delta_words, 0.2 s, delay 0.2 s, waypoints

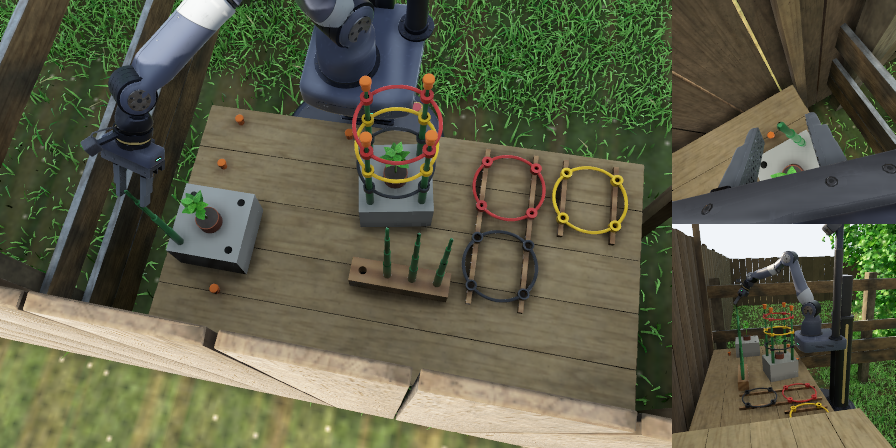R -485 1034 440, -27 80 -54, -90 -1 44, 46. Base. Camera 2087, -8 94 33, 100 8 0

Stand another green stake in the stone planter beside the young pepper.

R right 71 up 30 away 18 tipaway 1 ccw 5 B500500500
